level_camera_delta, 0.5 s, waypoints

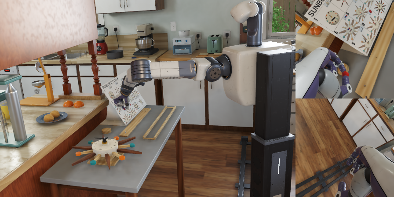R 629 576 2084, 0 100 0, -28 0 96, 27, tips 16 18 107, 16 76 107, 6 44 74, -10 41 66, -22 39 60. L -189 641 1830, -2 100 3, 58 3 -82, 2, tips 18 -34 106, 18 -58 108, 6 -45 63, -10 -43 56, -22 -42 50. Base. Camera 1593, -2 30 95, 100 8 0

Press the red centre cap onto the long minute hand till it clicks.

R500500500500500500499t500500500i500500500m500500499r500500500l500500500 L442499310500500499498t501488494i502511494m500500500r500500500l500500500 B500500500
